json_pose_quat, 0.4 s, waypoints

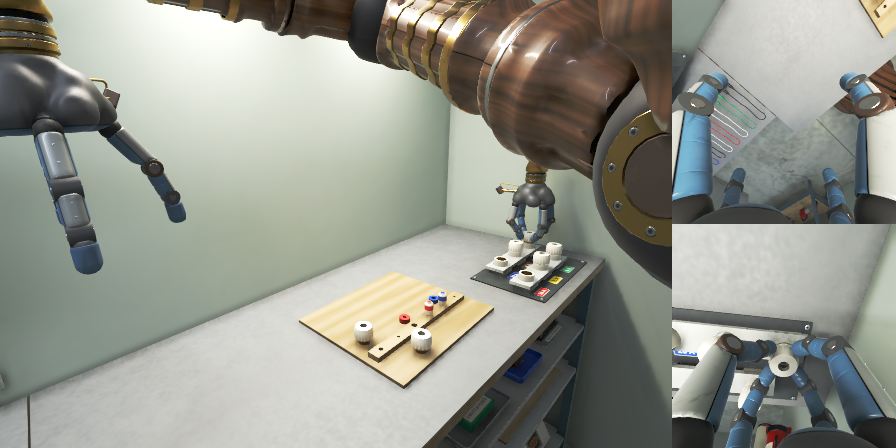R 542 -756 75, -1 0 -100, -62 -78 0, 37, tips 0 -28 178, 28 1 178, -1 28 178, -28 -1 179. L 578 453 392, 0 0 -100, 0 -100 0, 195, tips 0 110 179, 110 0 179, 0 -110 179, -110 0 179. Base. Camera 95 468 501, 74 -61 -30, -65 -76 -5
{"right": {"position": [0.542, -0.756, 0.075], "rotation": [0.001, -0.944, 0.331, 0.003], "gripper": 0.037, "thumb": [0.000, -0.028, 0.178], "index": [0.028, 0.001, 0.178], "middle": [-0.001, 0.028, 0.178], "ring": [-0.028, -0.001, 0.179]}, "left": {"position": [0.578, 0.453, 0.392], "rotation": [0.001, -1.000, 0.000, 0.001], "gripper": 0.195, "thumb": [0.000, 0.110, 0.179], "index": [0.110, 0.000, 0.179], "middle": [0.000, -0.110, 0.179], "ring": [-0.110, 0.000, 0.179]}, "base": [0.000, 0.000, 0.000]}

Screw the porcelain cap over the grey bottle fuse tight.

{"right": {"position": [0.543, -0.756, 0.075], "rotation": [-0.003, -0.904, 0.427, 0.001], "gripper": 0.042, "thumb": [0.000, -0.031, 0.178], "index": [0.030, 0.001, 0.178], "middle": [0.000, 0.030, 0.179], "ring": [-0.031, 0.000, 0.179]}, "left": {"position": [0.578, 0.453, 0.391], "rotation": [0.000, -1.000, 0.000, 0.001]}}
